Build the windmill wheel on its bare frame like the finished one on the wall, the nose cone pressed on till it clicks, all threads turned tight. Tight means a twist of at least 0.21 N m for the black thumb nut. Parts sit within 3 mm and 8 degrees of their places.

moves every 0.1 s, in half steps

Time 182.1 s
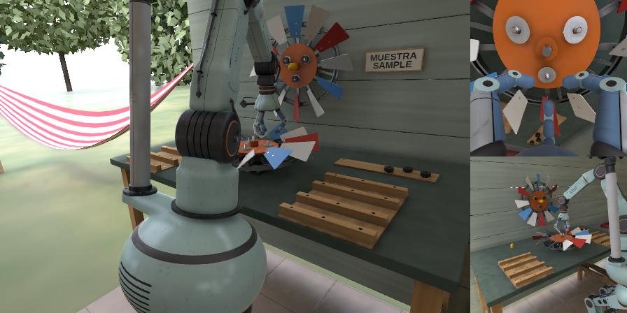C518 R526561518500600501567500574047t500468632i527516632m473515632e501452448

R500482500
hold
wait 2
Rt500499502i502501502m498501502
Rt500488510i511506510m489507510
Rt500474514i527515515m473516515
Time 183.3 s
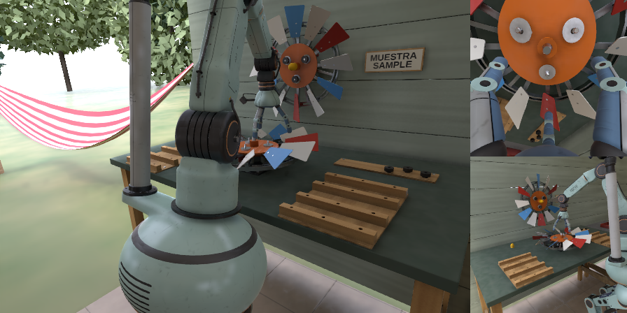C518 R526558518500600500567500574142t500421647i570541647m430541647e501451448

hold
R515500495500504500500t500512500i490494500m510494500
R537498486500510500500t500513500
R567498476500516500500t500512500i490494500m509494500
R595498467500522500500t500507499i491495499m508495499
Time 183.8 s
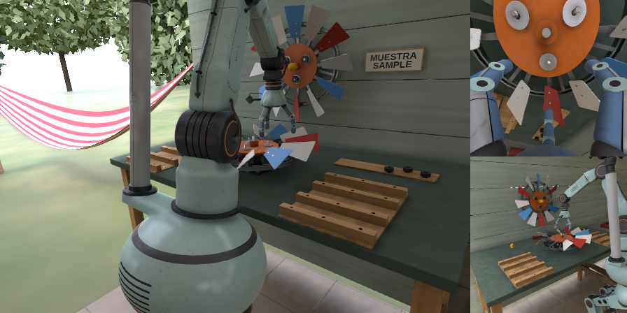C518 R534558515500600500572500569123t500431647i560535647m439535647e503452447

R613496459500528500500t500505500i491495500m509495500
R623496456498532499500t500505500i490494500m509495500
R628496454499532497500t500505500i490494500m510494500
R631498453499532497500t500507500i490494500m510494500
R629498452498532499500t500508500i490494500m510494500
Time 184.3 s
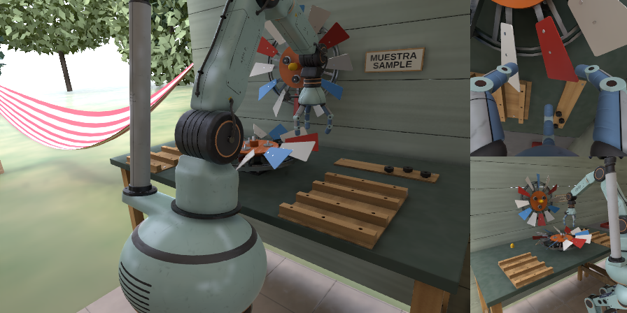C518 R567557503499600500589501546096t500439647i546527647m453527647e514455447

R628498454501532498500t500508500i490494500m510494500
R627496456501532498500t500508500i490494500m510494500
R628496454499532497500t500508500i490494500m510494500
R626500455499532497500t500508500i489494500m511494500
R623506456498532499500t500511500i494497500m510494500
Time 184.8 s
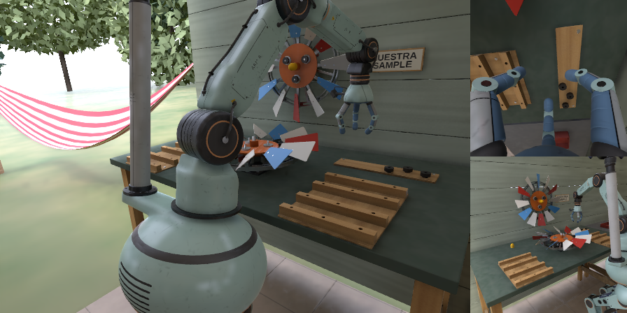C518 R602556490499600500598500517066t500452647i532518647m467519647e532466447

R613524459500528500500t500512500i495497500m505497500
R596552465501524498500t500512500i497498500m504498500
R569574475499518497500t500505500i498499500
R539586487499510497500t500505498i491494497m509495497
R519582494t500505500i499499500m501500500
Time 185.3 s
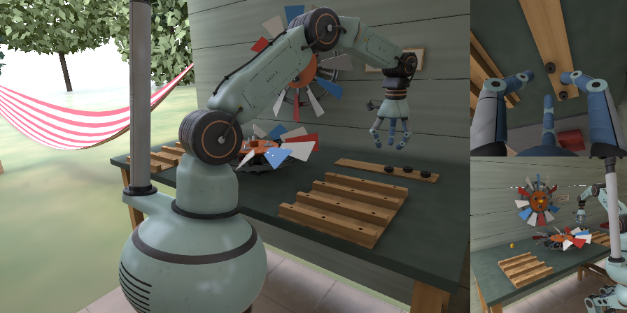C518 R624571482499600500600501497046t500465647i525515646m475515647e549483448

R507566498501502498500t500507498i493496497m507496497
R500542500t500502501i503502501m496502501
R497518501t500500501
Rt500499501
hold
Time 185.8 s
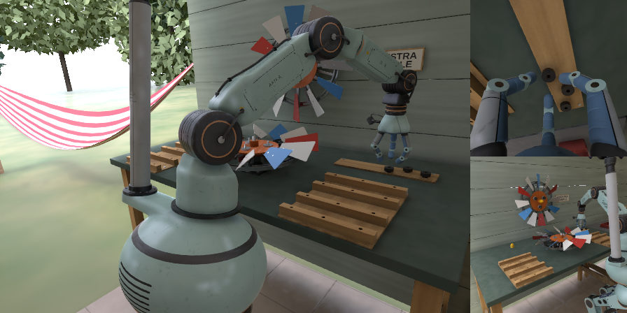C518 R625581482500600500600500496042t500470647i524514646m475514646e551487449

hold
hold
R500518500
R500534500
R499538502
R499532502t500505500i496498500m504498500
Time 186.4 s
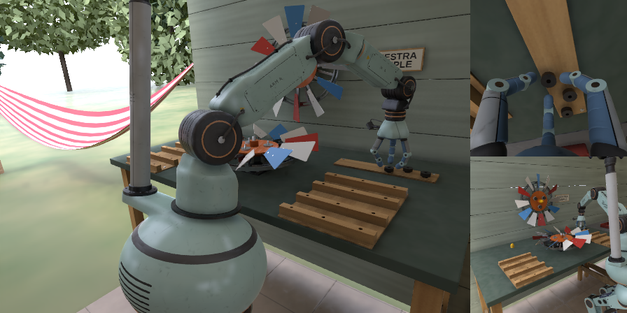C518 R625586482500600500600500496043t500470647i525515646m474515647e553489449

R500520500
Rt500505500i496498500m504498500
Rt500505500i496498500m504498500
R500500500t500505500i496498500m504498500
Rt500505500i496498500m504497500
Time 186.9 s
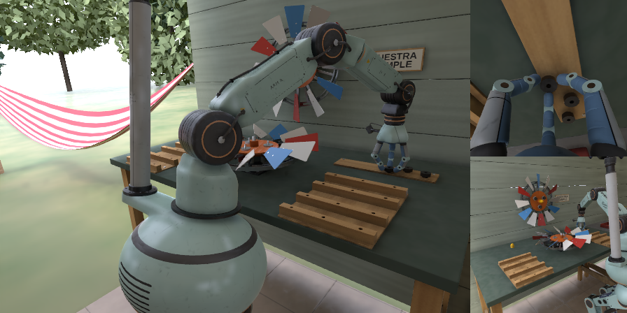C518 R625589482500600500600500496030t500478647i520512646m479512647e553490450

Rt500505500i496498500m504497500
Rt500505500i496497500m504497500
Rt500506498i493495497m507496497
Rt500517490i478487486m522487486
Rt500528482i466480473m534480473
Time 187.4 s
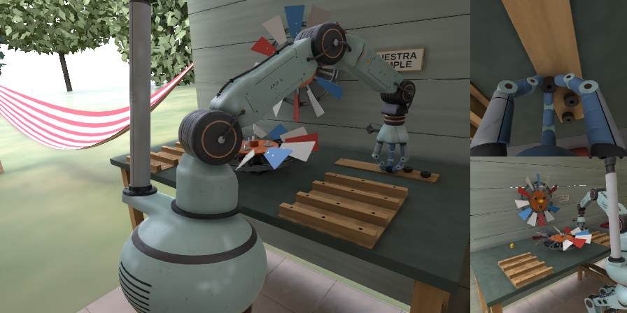C518 R625589482500600500600500496022t500482646i517509646m483510646e553490450

Rt500530480i464479469m537479469
Ri465481471
Rt500528482
R500496500
R500478500i464482472
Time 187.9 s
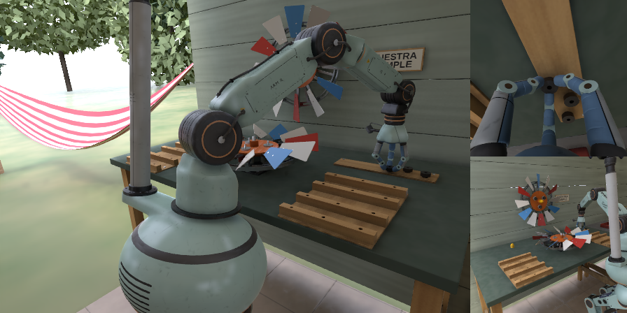C518 R625588482500600500600500496021t500483645i517509645m483511646e553490450

R500458500
R500448500
R500452500
R500470500t500527483m536477469
hold
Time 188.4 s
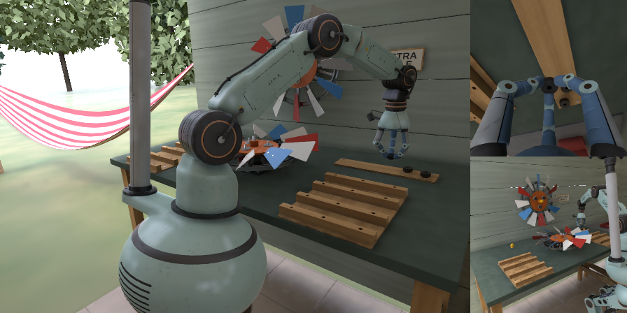C518 R625577482500600500600500496021t500483645i516509645m483511646e551485448

hold
hold
hold
R500474500500484500500
R500446500500468500500
R493420502500450500500i464483472
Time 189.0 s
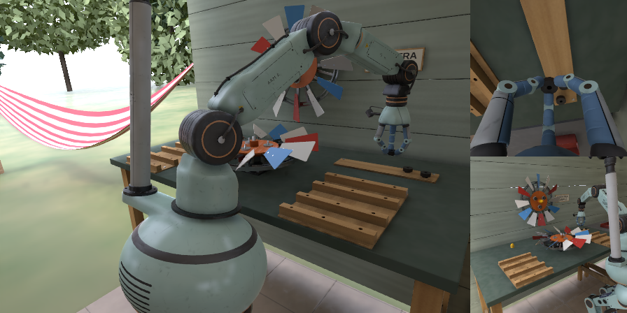C518 R625572482500600500600500508021t500483645i516509645m483510646e550483448

R483410504500432500500
R458418510500416500500
R432436517500404500500
R404464524500396500500
R383486527498392499500
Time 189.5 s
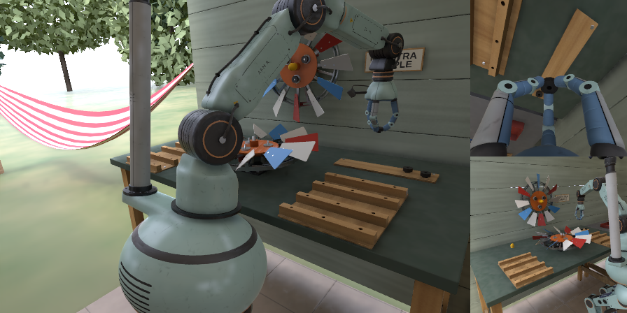C518 R611554485500600500564500577021t500483645i516510645m482510646e537469446

R372496529498390499500
R371498531500390500500
R374498530499390502500
R374498530499390502500
R374500530499392502500
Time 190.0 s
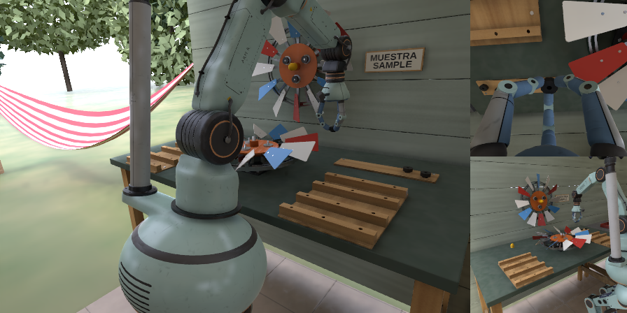C518 R576553493501600500465500594021t500483645i515510645m482510646e515454443

R374500530499392502500
R374500530499392502500
R376500531502392501500
R374498530502390501500
R374498530499392502500
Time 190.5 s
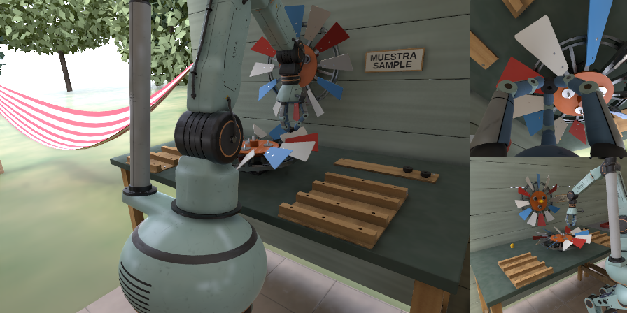C518 R541553502501600500402501518021t500483645i515510645m482510646e501448437

R373500532499392502500m537479468
R376500531499392502500
R385498528501402503500
R399502524501414503500
R429514518501440503500
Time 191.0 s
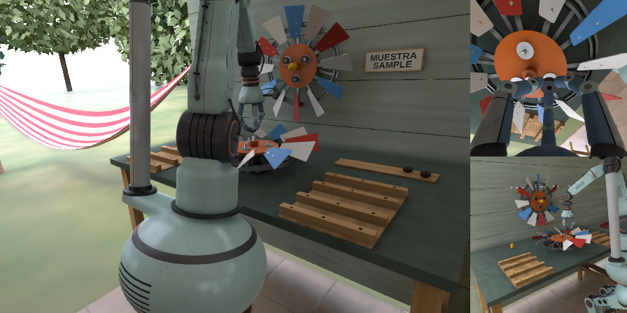C518 R509553509501600500428500430021t500483645i516510645m482510646e495446436

R464524510499468502500
R485518505499486502500
R497506503
R500500500502500501500
R502500501
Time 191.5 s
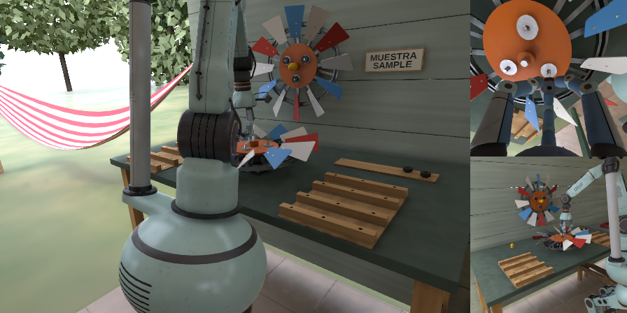C518 R504557510500600500440500420021t500483645i516510645m482510646e495447438

Rt499526484m538479468
hold
hold
R500516500
R500532500
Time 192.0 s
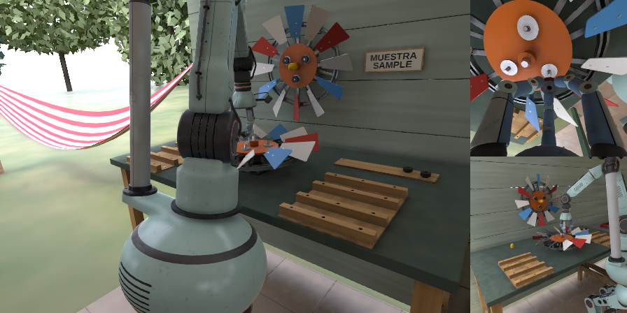C518 R504558510500600500440500420021t500483645i516510645m482510646e495447439

R502536501
R502528501
R500520500
R498514499500494500500
R500514500500466500500
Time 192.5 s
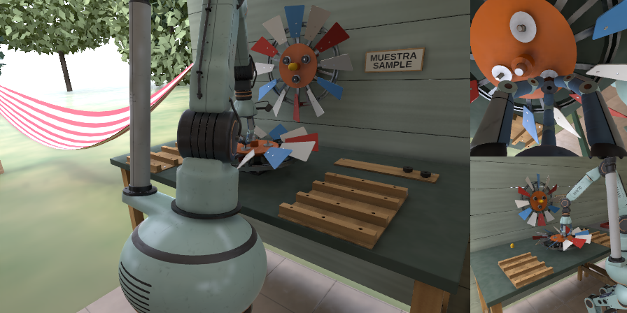C518 R504565510500600500441500419021t500483645i516510645m482510646e496448443

R499516502501440498500
R499512502501454498500
R500504500
hold
R500502500500500500500
hold
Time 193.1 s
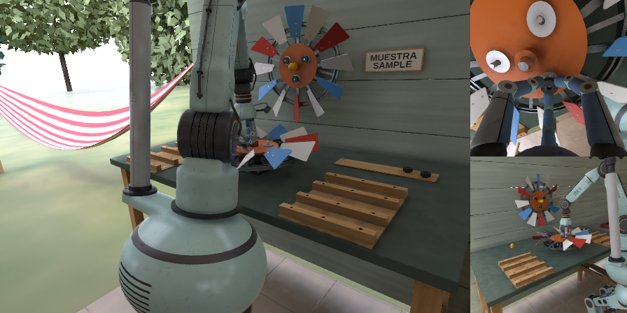C518 R504567511500600500468500405021t500483645i516510645m482510646e496449444

R502502501500508500500
R503502499500550500500t499526485i465483473m538479467
R503502499500594500500
R501502498500616500500
R501502498500622500500
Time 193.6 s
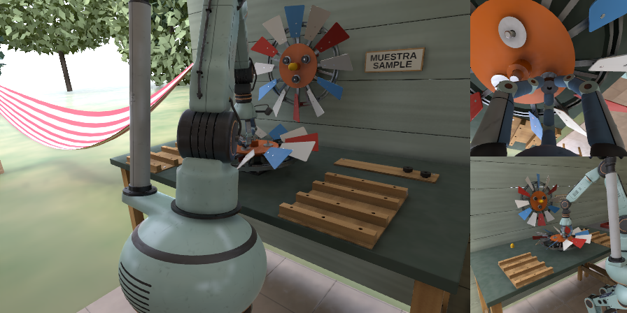C518 R504567510500600500421500439021t500483645i516510645m483511646e496449444

R501502498500620500500
R501502498499622502500
R501502498499622502500
R501502498497622501500
R498502499498620499500
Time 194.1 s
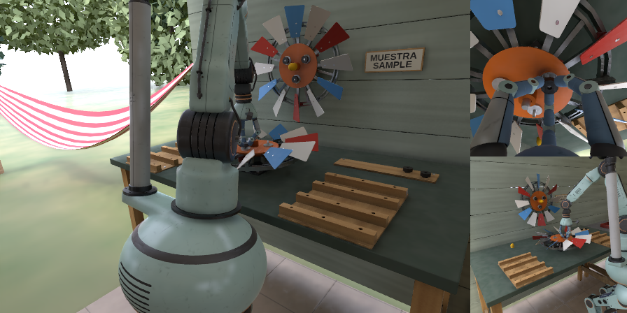C518 R504567510500600500406500534021t500484645i516510645m483511646e496449444

R498502499500622500500
R498502499500620500500t499525485i463485473
R500502500499622502500
R499502502499622502500
R499502502499620502500
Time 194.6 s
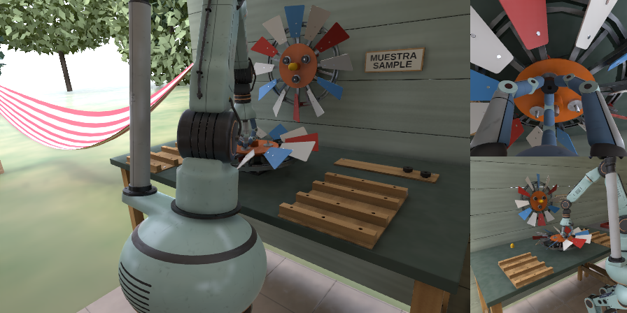C518 R503567510500600500501500600021t500483645i516510645m483511646e496449444

R499502502499622502500
R499502502499622502500
R501502503500620500500
R501502503500622500500
R501502503499622502500
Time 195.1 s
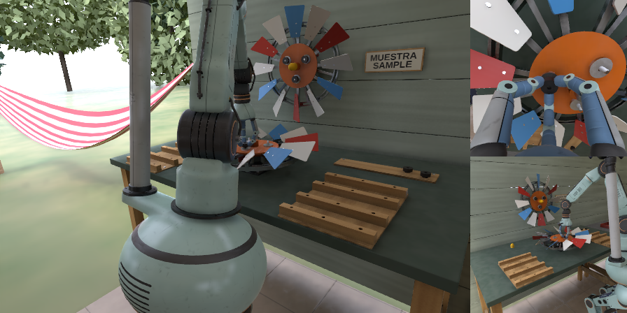C518 R503567510500600500590500543021t500483645i516510645m483511646e495449444

R501502503499622502500
R503502503499620502500
R504502501500620500500
R504502501500622500500
R504502501500620500500t499520489i472487481m530482477
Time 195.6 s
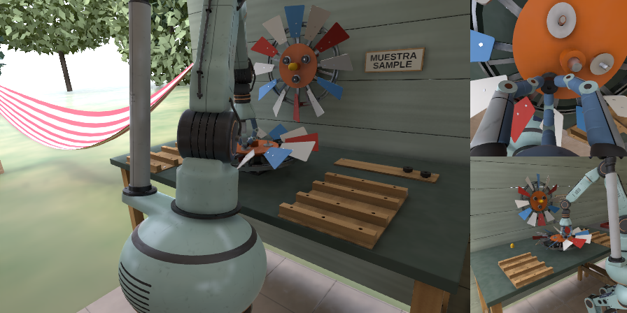C518 R503567511500600500577500437021t500483645i516510645m483510646e496449445

R504502501499620502500t500507497i489496495m512493494
R503502499499612502500t500499500i501500500m500501500
R503502499500572500500t500497500i503501500m498501500
Rt500496500i503502500m497502500
R500502500500506500500
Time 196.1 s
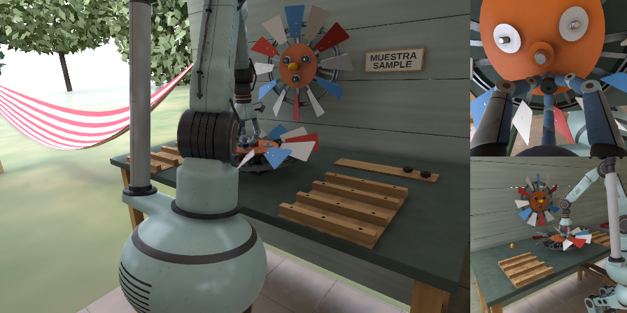C518 R504567511500600500513500401027t500480646i519510646m480512646e496449445

hold
R500498500500492500500t500498500i501501500
R499490497501450498500t500498500i502501500
R499484497501406498500t500498501i502501501
R499488497500386500500t500498501
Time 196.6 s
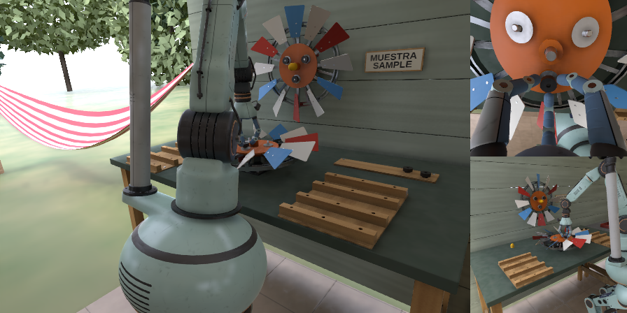C518 R504566510500600500537500407032t500477646i521512646m479513646e495449443

R500496500500380500500
R500500500500382500500m499500500
R500500500500382500500
R500500500500380500500
R500500500500380500500
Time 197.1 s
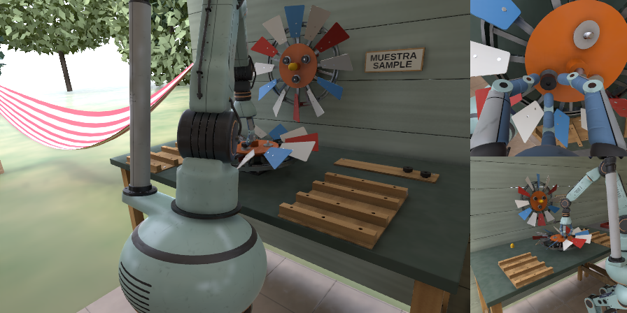C518 R504565510500600500600500503034t500475647i522513647m478513646e495448443

R500500500501380498500
R500500500503380499500
R500500500500380500500
R500500500500382500500
R500500500500382500500
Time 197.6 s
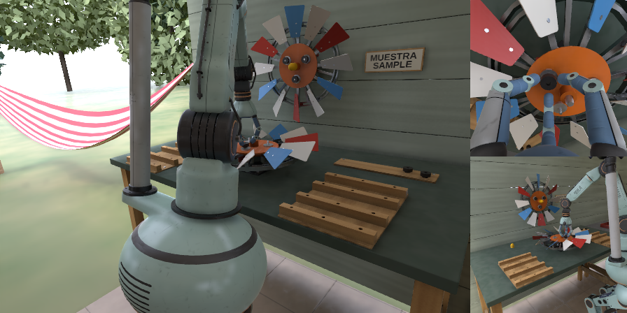C518 R504565510500600500540500592034t500475647i522513647m478513646e495448443

R500500500500382500500
R500500500501380498500
R500500500501380498500
R500500500500380500500
R500500500500382500500
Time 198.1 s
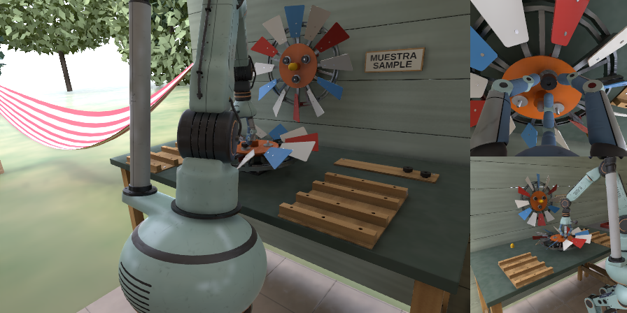C518 R504565510500600500435500576034t500475647i522513647m478513646e495448443

R500500500501382498500
R500500500501382498500
R500500500500380500500
R500500500500380500500
R500500500501382498500
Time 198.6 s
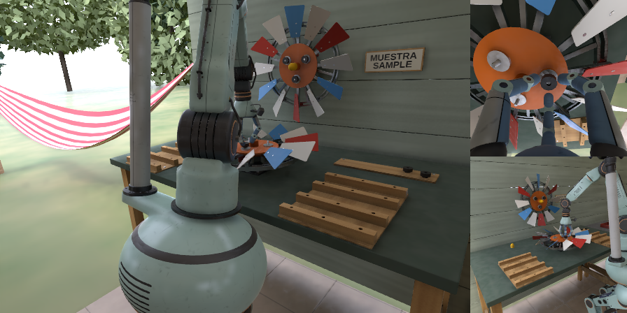C518 R504565510500600500403500474034t500475647i522513647m478513646e495448443

R500502500501382498500t500505500i496497500m503498500
R500506500500380500500
R500510500500388500500t500505500i495497500m504498501
R500508500502430501500t500505500i495497500m504498501
R501504498500476500500t500501500i495497500m504498500
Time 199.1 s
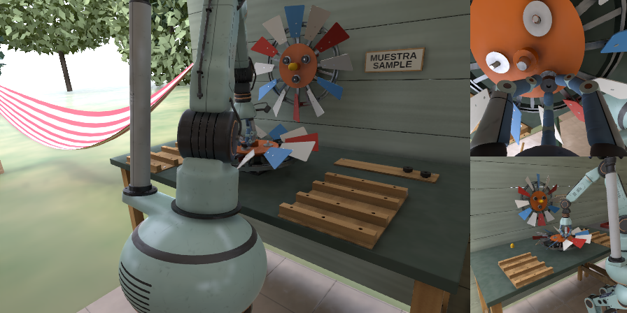C518 R504567510500600500466500406026t500479647i518510647m481511647e496449444

Rt500507497i492495496m508496496
R500504500500508500500t500520489i478487485m523488485
R500504500500550500500t500530481i467480472m535481472
R500502500500594500500t500532480i464479469m537480470
R500500500500616500500
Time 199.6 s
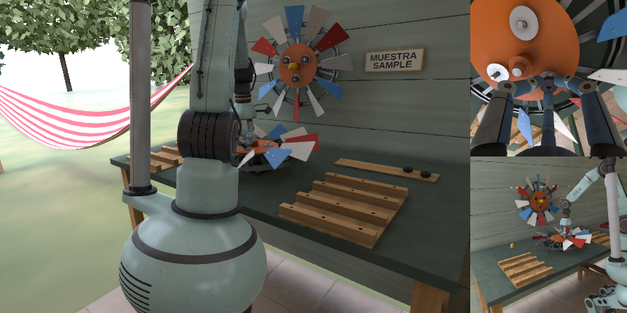C518 R504567510500600500437500423021t500482646i516509646m483509645e496449444

R500500500499620502500t500530481
R500500500499618502500
R500500500500622500500
R500500500500618500500
R500500500499620502500
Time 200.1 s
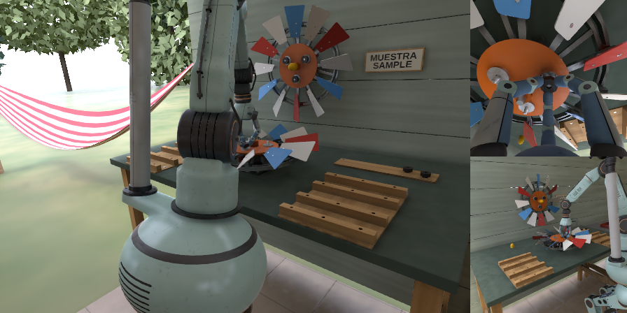C518 R504567510500600500401500513021t500482646i516510646m483509645e496449444

R499500502499620502500
R499500502500618500500
R499500502500620500500
R499500502500620500500
R501500503500620500500i465478469m536482471
